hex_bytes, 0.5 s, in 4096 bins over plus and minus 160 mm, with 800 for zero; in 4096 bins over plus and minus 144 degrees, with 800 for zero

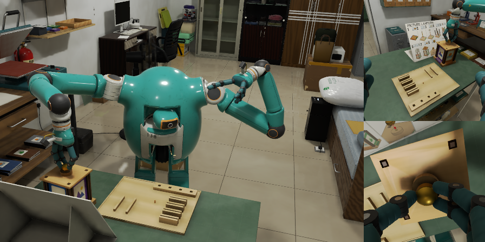R -393 676 1111, 1 100 -1, -82 1 57, 19, tips 0 -18 145, 12 18 146, -12 18 146. L 185 459 1344, -74 29 -61, -64 -3 77, 126, tips 0 75 145, 12 -74 147, -12 -74 147. Base. Camera 873, 2 40 92, 100 -4 0

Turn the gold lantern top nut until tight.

81E80B8037FC805B89F7D800800800800800800800800800800800800800800800000800800800800800800800800800800800800
